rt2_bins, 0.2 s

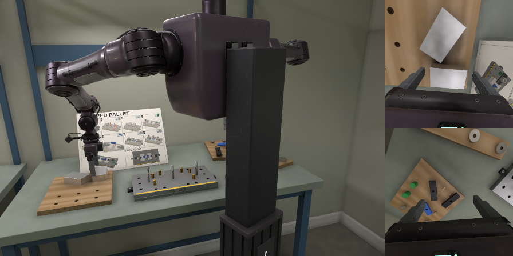R 333 -383 189, 0 0 -100, -28 96 0, 110. L 558 249 65, 0 0 -100, 91 -41 0, 110. Base. Camera -537 547 525, 76 -59 -27, -62 -79 -2

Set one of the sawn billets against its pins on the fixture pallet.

0 128 128 128 128 128 128 0 128 128 116 128 128 128 1 128 128 128
